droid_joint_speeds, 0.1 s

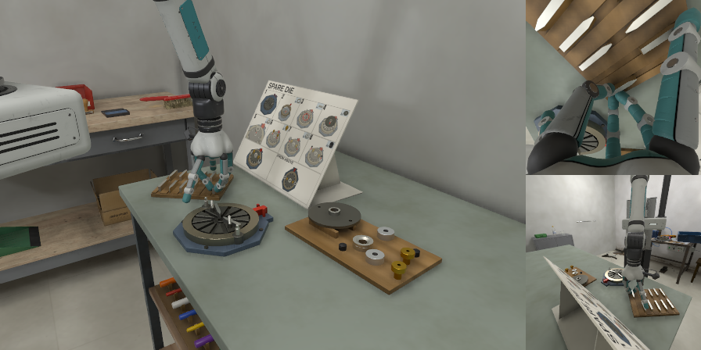R joints -9 57 96 0 27 74, 593 82 30, 0 0 -100, 41 -91 0, 5, tips 0 -10 146, 107 -35 135, 6 9 146, -7 9 146, -109 -35 132. Torso joints 856. Base. Camera -108 -552 433, 76 53 -37, 56 -83 -3

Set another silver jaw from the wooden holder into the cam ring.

[0.00, -0.22, 0.15, -0.01, 0.07, 0.05, 1.00, 0.000, 0.000, 0.000, -0.014, 0.007, 0.013, 0.000, 0.000, 0.000, 0.000, 0.000, 0.000, 0.020, 0.006, 0.016, 0.000, 0.000, 0.000, 0.00]
